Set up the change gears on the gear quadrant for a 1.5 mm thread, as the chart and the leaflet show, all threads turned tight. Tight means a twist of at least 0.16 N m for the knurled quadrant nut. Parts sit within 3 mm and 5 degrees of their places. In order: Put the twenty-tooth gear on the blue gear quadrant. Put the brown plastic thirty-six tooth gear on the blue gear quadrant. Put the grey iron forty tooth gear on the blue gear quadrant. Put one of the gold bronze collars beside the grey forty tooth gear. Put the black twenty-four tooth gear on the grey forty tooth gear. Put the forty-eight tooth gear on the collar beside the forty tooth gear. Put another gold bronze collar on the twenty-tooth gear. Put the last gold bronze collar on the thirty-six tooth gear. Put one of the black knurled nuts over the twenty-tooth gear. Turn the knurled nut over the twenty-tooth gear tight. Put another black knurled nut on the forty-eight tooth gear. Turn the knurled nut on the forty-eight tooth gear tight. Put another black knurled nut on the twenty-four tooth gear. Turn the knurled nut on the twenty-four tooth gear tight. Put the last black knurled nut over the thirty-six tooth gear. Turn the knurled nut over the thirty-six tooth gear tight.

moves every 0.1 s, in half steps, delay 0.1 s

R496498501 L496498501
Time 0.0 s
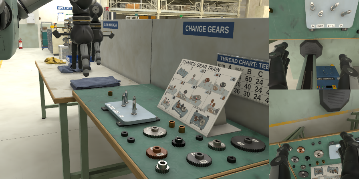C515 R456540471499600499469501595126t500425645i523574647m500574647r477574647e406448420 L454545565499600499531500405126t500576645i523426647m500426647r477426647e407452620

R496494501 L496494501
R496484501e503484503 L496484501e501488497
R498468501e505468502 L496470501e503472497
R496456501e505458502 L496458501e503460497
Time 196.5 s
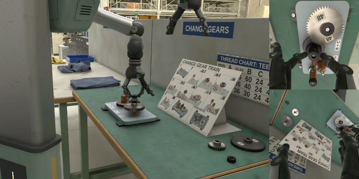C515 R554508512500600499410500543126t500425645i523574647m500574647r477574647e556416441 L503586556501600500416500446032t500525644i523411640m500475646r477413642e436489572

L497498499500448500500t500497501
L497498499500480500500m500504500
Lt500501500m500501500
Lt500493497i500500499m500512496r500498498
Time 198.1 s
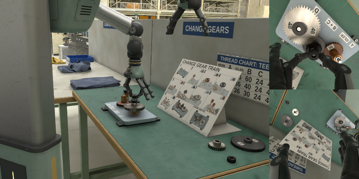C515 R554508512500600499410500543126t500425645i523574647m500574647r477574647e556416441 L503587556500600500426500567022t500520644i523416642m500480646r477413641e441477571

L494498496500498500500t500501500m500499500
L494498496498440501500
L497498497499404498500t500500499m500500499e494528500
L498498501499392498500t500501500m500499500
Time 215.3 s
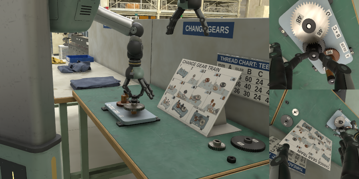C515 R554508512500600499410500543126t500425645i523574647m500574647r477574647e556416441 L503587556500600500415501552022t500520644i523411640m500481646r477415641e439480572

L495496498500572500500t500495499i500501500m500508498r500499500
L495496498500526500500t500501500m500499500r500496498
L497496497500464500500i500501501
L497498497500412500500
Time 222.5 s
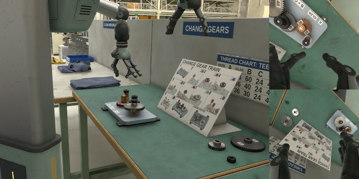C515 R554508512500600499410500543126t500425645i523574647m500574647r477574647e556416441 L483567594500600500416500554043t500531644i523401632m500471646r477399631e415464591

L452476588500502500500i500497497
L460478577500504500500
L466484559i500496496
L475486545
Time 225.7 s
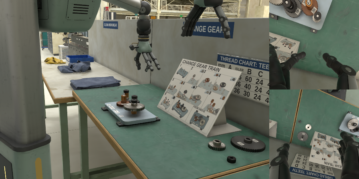C515 R562508465500600499430500572126t500425645i523574647m500574647r477574647e538416397 L521560593500600500442500581043t500531644i523400632m500471646r477398629e452459593

B502498424
B502499421
B501499419
B501499418
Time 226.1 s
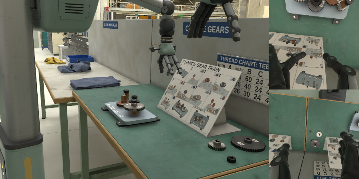C515 R557508433499600499449500586126t500425645i523574647m500574647r477574647e519416373 L548561568500600500463500593043t500531644i523400632m500471646r477398629e481459583

B502499416
B502499415
B501499417
B501499418
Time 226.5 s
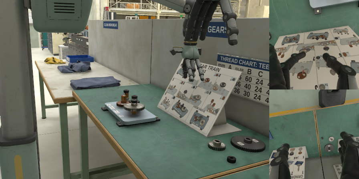C515 R544508401499600499473500596126t500425645i523574647m500574647r477574647e491416352 L569560533500600500488500599043t500531644i523400632m500471646r477398629e509459565

B502499421
B502499422
B501499424
B501499429
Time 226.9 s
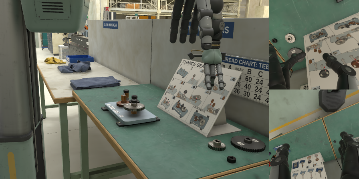C515 R522508372499600500499500600126t500425645i523574647m500574647r477574647e462416340 L581561494500600500514500599043t500531644i523400632m500471646r477398629e529459543

B501499432
B501499438
B501499442
B501499448
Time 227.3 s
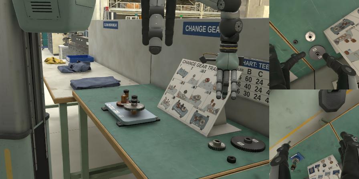C515 R505508358499600500515500599126t500425645i523574647m500574647r477574647e437416336 L583560468500600500530500595043t500531644i523400632m500471646r477398629e542459522

B501500455
B501500460
B501500468
B501499475
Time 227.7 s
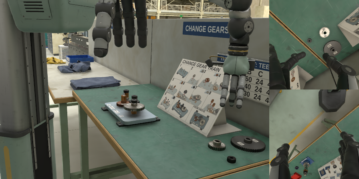C515 R491508349499600500527500596126t500425645i523574647m500574647r477574647e421416335 L582560448500600500542500591043t500531644i523400632m500471646r477398629e548459507

B500500482
B500500488
hold
hold
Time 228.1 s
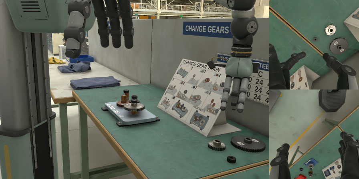C515 R486508346499600500531500595126t500425645i523574647m500574647r477574647e416416336 L581560442500600500545500589043t500531644i523400632m500471646r477398629e549459502

L499502503
L499516503
L496534501
L496552501
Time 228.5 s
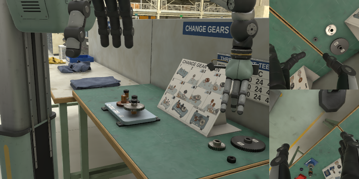C515 R487508347499600500531500595126t500425645i523574647m500574647r477574647e416416336 L581566442499600500545500589043t500531644i523400632m500471646r477398629e549462502

L498566501500502500500
L500582500
L499590498
L497584499499502498500
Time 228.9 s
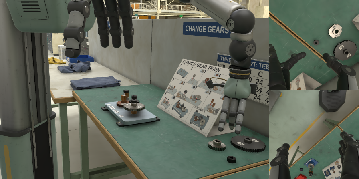C515 R487508347499600500531500595126t500425645i523574647m500574647r477574647e416416336 L581582442499600500546500589043t500531644i523400632m500471646r477398629e547473496

L498572501
L498556501
L498542501
L498528501
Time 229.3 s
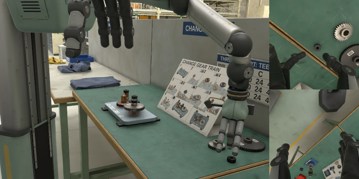C515 R487508347499600500531500595126t500425645i523574647m500574647r477574647e416416336 L581595441499600500546500589043t500531644i523400632m500471646r477398629e543483491

L497516503
L499504503
L497500503
hold
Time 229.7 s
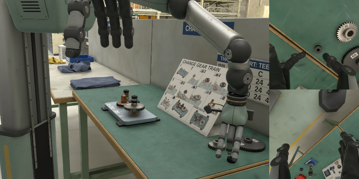C515 R487508347499600500531500595126t500425645i523574647m500574647r477574647e416416336 L581598441500600500546500589043t500531644i523400632m500471646r477398629e543485491

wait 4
L498498501
hold
hold
hold
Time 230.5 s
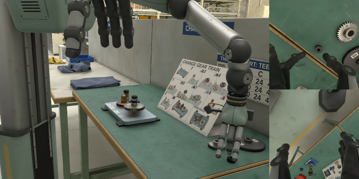C515 R487508347499600500531500595126t500425645i523574647m500574647r477574647e416416336 L581598441500600500546500589043t500531644i523400632m500471646r477398629e542485490

L502506510
L506512515
L509518516
L508522514
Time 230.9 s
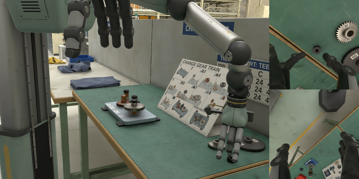C515 R487508347499600500531500595126t500425645i523574647m500574647r477574647e416416336 L583601443500600500546500589043t500531644i523400632m500471646r477398629e542487490

L504524511
L500526506t500499501i500497497m500501501
L499524503t500496501m500505501
L497520503499502498500t500492500m500508500
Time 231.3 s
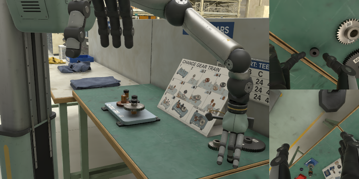C515 R487508347499600500531500595126t500425645i523574647m500574647r477574647e416416336 L584607444499600500546500589041t500531645i523400632m500472647r477398629e539492487

L499512503t500490500i500497497m500511500
L497508503t500495500m500506500
Lt500495500m500505500
Lt500495498i500497497m500508497r500501501
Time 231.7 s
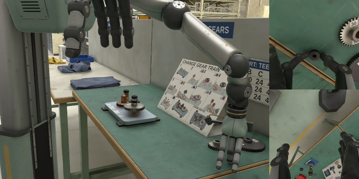C515 R487508347499600500531500595126t500425645i523574647m500574647r477574647e416416336 L584609444500600500547500588026t500524645i523401632m500480647r477398629e537494486

Lt500486495i500500499m500521491r500504504
Lt500482493i500503503m500528487r500506505
L498496505i500505504m500526488r500506505
L495482509t500481493i500505504m500528487r500506505
L491464516500498500500i500505504r500506505
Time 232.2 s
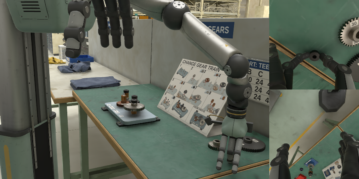C515 R487508346499600500531500595126t500425645i523574647m500574647r477574647e416416336 L584609444500600500547500588022t500522644i523406636m500482646r477403634e539493488

L475456534i500504503m500527488r500507505e542450563
L460454555t500482493i500503502
L443454579
L431458592t500481492m500529486r500504503
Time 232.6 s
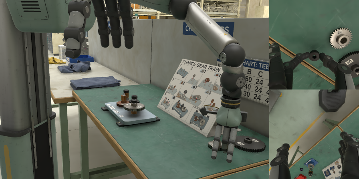C515 R487508346499600500531500595126t500425645i523574647m500574647r477574647e416416336 L578599452501600500546500589022t500522644i523410640m500482646r477411639e548481508

L426464599499502503500t500479491i500501501m500532484r500505503
L423468602t500478491i500502501r500504502e504464613
L423470602t500479491i500501500r500501500
L421474603r500501500
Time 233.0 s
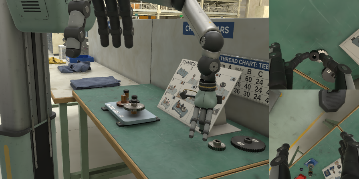C515 R487508347499600500531500595126t500425645i523574647m500574647r477574647e416416336 L560591476501600499547500588021t500521644i523415642m500482646r477415642e549473534

L421476605r500503502
L423478604r500505502
L421480605
L423482604e444502607
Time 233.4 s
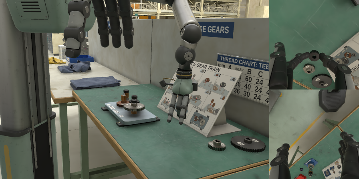C515 R487508347499600500531500595126t500425645i523574647m500574647r477574647e416416336 L546586496501600499547500588021t500521644i523417643m500482646r477419644e542470559

L421482605r500503501
L421484605501500502500e416506612
L421484605e401504607
L423486602e388496603
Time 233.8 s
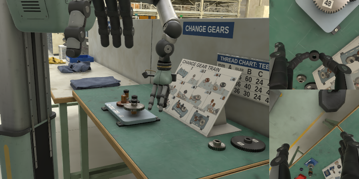C515 R487508347499600500531500595126t500425645i523574647m500574647r477574647e416416336 L529583518500600499547500588021t500521644i523417644m500482646r477422645e523471584

L423486602e368492596
L423486604501502502500
L423488604
L424492600
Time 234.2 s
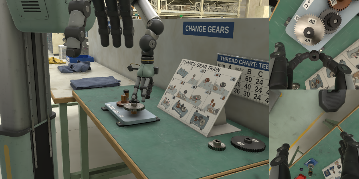C515 R487508347499600500531500595126t500425645i523574647m500574647r477574647e416416336 L513580541500600500548500588021t500521644i523417644m500482646r477422645e491467603

L428494594
L438496581e366466515
L452500562e400474504
L465504546e433482499
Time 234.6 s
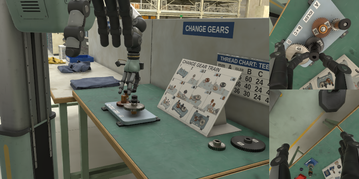C515 R486508347499600500531501595126t500425645i523574647m500574647r477574647e417416336 L498579560500600500548500588021t500521644i523417644m500482646r477422645e462460608

L478508530e458492497
L488508518e482494499
L494504507e496498500
L496502501
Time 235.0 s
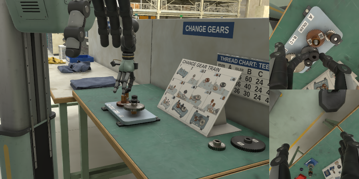C515 R487508347499600500531501595126t500425645i523574647m500574647r477574647e417415336 L494581566500600500548500588021t500521644i523417644m500482646r477422645e457458607

hold
L498498501
L496498501
L483500511
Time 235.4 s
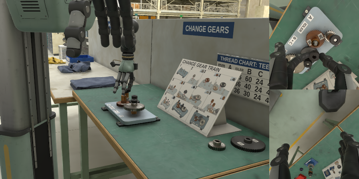C515 R487508347499600500531501595126t500425645i523574647m500574647r477574647e417416336 L494581566500600500548500588021t500521644i523417644m500482646r477422645e457458607

L471504520
L473504518
L479504513
L490502506
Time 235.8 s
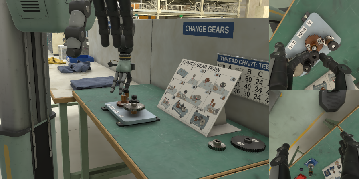C515 R487508347499600500531501595126t500425645i523574647m500574647r477574647e417416336 L490582569500600500548500588021t500521644i523417644m500482646r477422645e452456607

hold
hold
hold
hold
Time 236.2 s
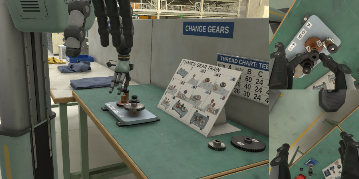C515 R487508347499600500531501595126t500425645i523574647m500574647r477574647e417416336 L489582570500600500548500588021t500521644i523417644m500482646r477422645e451456606

L499500498
hold
hold
hold
L499502498
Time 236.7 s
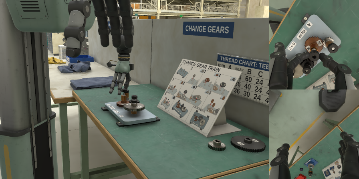C515 R487508347499600500531501595126t500425645i523574647m500574647r477574647e417416336 L489582569500600500548500588021t500521644i523417644m500482646r477422645e452456607

L499506498
L499508498
L498508501
L498506501
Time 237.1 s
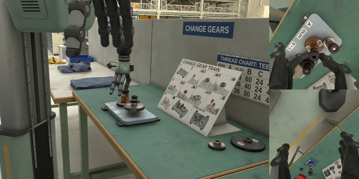C515 R487508347499600500531501595126t500425645i523574647m500574647r477574647e417416336 L490584569500600500548500588021t500521644i523417644m500482646r477422645e453457607

L498506501
L498508501
L498510501e500506500
Le498510501
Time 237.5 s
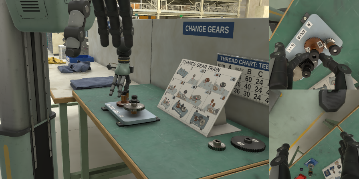C515 R487508347499600500531501595126t500425645i523574647m500574647r477574647e417415336 L489586569500600500548500588021t500521644i523417644m500482646r477422645e454458607

hold
Lt500479491m500533483
hold
L502502499499508498500
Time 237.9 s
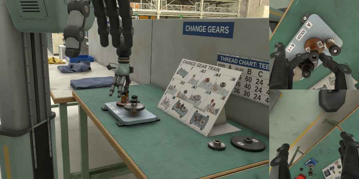C515 R487508347499600500531500595126t500425645i523574647m500574647r477574647e417416336 L489586569500600500548500588021t500521644i523417644m500482646r477422645e454458607

L502502499499548498500
L504502499500592500500e522492502
L503502497500612500500
L503502497498618501500e518492501
